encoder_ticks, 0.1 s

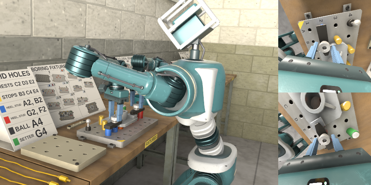R joints 93 26 -79 126 -81 98 -154, 302 -53 104, 0 0 -100, 96 -27 0, 44. L joints 116 46 -105 135 106 -81 152, 302 146 91, 0 0 -100, 92 -39 0, 44. Torso joints 333. Base. Camera -266 1133 431, 42 -89 -20, -90 -44 6
3107,2346,1144,3477,1131,3162,297,44,3365,2574,851,3582,3248,1130,3778,44,333,0,0,2048

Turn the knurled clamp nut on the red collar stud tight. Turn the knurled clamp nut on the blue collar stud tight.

3104,2347,1145,3477,1129,3163,269,44,3366,2574,850,3582,3249,1131,3810,44,333,0,0,2048
